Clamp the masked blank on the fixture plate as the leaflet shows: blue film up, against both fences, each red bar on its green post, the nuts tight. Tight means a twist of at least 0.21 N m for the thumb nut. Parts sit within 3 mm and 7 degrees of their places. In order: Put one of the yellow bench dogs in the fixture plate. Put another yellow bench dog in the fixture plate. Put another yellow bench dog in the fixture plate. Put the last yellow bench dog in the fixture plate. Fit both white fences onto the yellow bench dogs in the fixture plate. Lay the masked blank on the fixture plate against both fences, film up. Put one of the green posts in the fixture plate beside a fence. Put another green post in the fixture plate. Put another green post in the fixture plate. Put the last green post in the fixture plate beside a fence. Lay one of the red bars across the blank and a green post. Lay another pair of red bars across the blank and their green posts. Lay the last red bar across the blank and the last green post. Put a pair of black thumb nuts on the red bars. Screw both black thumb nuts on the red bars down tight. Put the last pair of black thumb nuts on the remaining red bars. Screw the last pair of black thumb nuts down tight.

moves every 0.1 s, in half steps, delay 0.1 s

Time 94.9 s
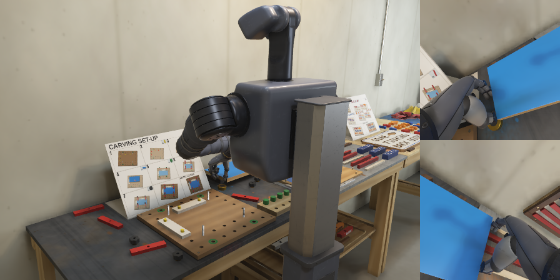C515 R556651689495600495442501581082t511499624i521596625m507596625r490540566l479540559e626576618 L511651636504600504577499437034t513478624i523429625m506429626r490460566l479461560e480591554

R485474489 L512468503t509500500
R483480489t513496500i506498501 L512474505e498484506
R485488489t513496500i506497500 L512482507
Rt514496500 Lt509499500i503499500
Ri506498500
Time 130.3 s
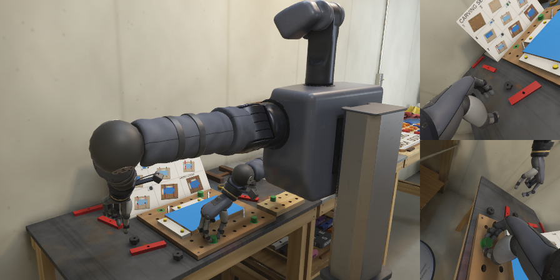C515 R501654509497600498408496461017t515531624i523564625m506563625r490543556l478542551e584602575 L433634492500600500544500410038t515480624i524427625m506427626r490460566l479461560e456546401

Rt500504499i500498499m500498499
Rt501500500i500499500m500499500
R500500500t500498500i500502500m500502500
Rt500497500i500503500m500503500
Rt500496500i500504500m500504500
Rm500504500
Rt500497500r500498504l500499501
Rr500499504l501498505
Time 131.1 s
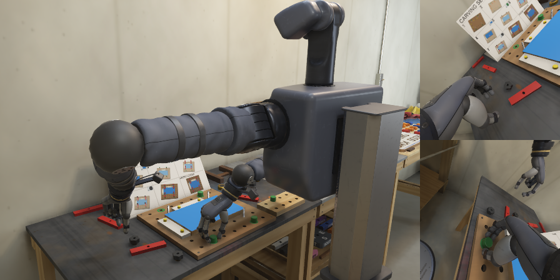C515 R501654509497600498408496461027t515527624i524569625m506568625r490543556l478542551e584602575 L433634492500600500544500410038t515480624i524427625m506427626r490460566l479461560e456546401

Rm500501500r500498507l500499504
R500498500l500499503
R500488500t500499500r500499505l501498503
R500470500r500500502l501499503
R507456510500504500500t500499501r500500502
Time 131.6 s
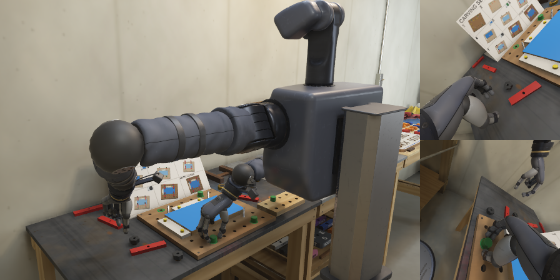C515 R501653509497600498408496461029t515525624i524569625m506569625r490540564l478539556e583602575 L433634492500600500544500410038t515480624i524427625m506427626r490460566l479461560e456546401

R521448525500510500500l500500501
R538456546500516500500i500501500l500500501
R556472567500520498500l500500501e568482539
R566488581500524498500e588482540
R570496585502526498500e598484531
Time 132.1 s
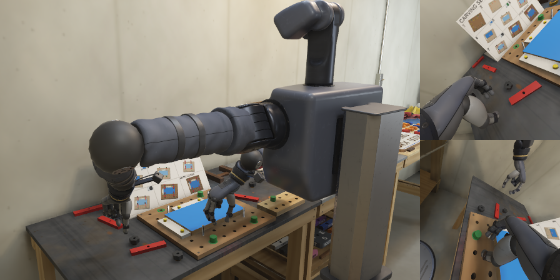C515 R509642518497600498404496471031t514524625i524570625m506569625r490540566l479539559e592598582 L433634492500600500544500410038t515480624i524427625m506427626r490460566l479461560e456546401

R570500583502526498500e601482523
R568500583500524498500
R568500583500524498500
R570502583500524498500
R568500583500524498500
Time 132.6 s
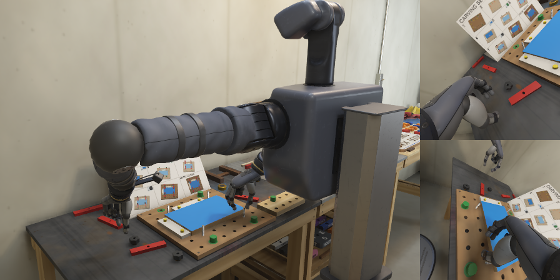C515 R528641542497600499400497495031t514524625i524570625m506569625r490540566l479539559e621592589 L433634492500600500544500410038t515480624i524427625m506427626r490460566l479461560e456546401

R568500583500526498500
R568500583502526498500e590454491
R568502583502524498500e583448488
R568502585500524498500
R568502585500526498500
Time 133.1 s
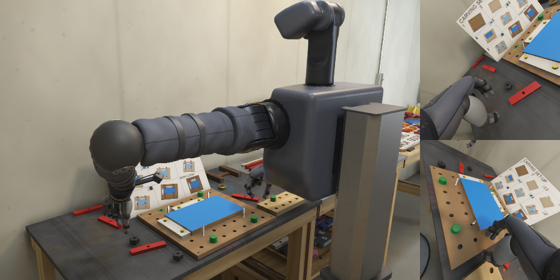C515 R547641565499600500402499518031t514524625i524570625m506569625r490540566l479539559e647580587 L433634492500600500544500410038t515480624i524427625m506427626r490460566l479461560e456546401

R564508579500524498500
R558516567500520498500
R543522552500516500500
R524526529500512500500
R509524514500508498500
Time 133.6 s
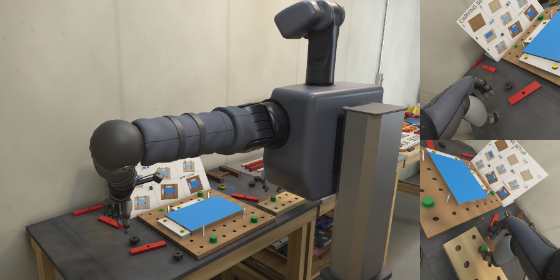C515 R563644584499600500408500538031t514524625i524570625m506569625r490540566l479539559e662571581 L433634492500600500544500410038t515480624i524427625m506427626r490460566l479461560e456546402

R502514506
R500504502502502500500
R500500498
R500500498500500500500
hold
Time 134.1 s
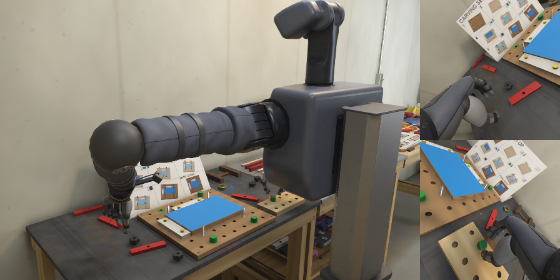C515 R564648586500600500409500542031t514524625i524570625m506569625r490540566l479539559e662572580 L433634492500600500544500410038t515480624i524427625m506427626r490460566l479461560e456546402

R500500500
R500504500
R500514500
R500522498
R500524500
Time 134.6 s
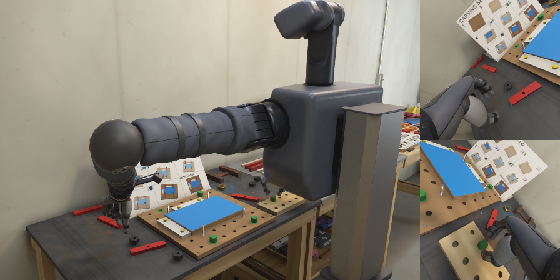C515 R564649586500600500409500542031t514524625i524570625m506569625r490540566l479539559e662573580 L433634492500600500544500410038t515480624i524427625m506427626r490460566l479461560e456546402

R502520500t501510500i500492500m500492500
R500514500t501512500i500488500m500488500
Rt500506500m500493500
R500502500t500503499i500499500m500500499
Rt501509497i499499498m500499498r500500499
